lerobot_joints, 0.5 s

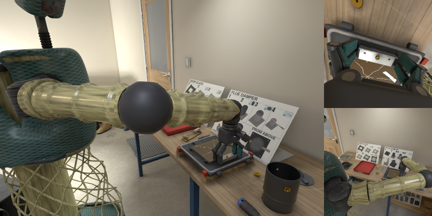R joints 96 38 68 88 -84 -72 116, 830 -199 66, 0 0 -100, -92 -39 0, 104. Torso joints 661. Base. Camera 522 -894 568, 3 94 -33, 100 -5 -6
{"j1.pos": 96.0, "j2.pos": 38.2, "j3.pos": 68.2, "j4.pos": 88.3, "j5.pos": -84.4, "j6.pos": -72.2, "j7.pos": 115.6, "grip.pos": 93, "t1.pos": 661.5, "forward.pos": 0.0, "left.pos": 0.0, "turn_left.pos": 0.0}

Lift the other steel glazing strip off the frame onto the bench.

{"j1.pos": 96.1, "j2.pos": 38.2, "j3.pos": 68.2, "j4.pos": 88.3, "j5.pos": -84.3, "j6.pos": -72.2, "j7.pos": 115.6, "grip.pos": 75, "t1.pos": 661.4, "forward.pos": 0.0, "left.pos": 0.0, "turn_left.pos": 0.0}
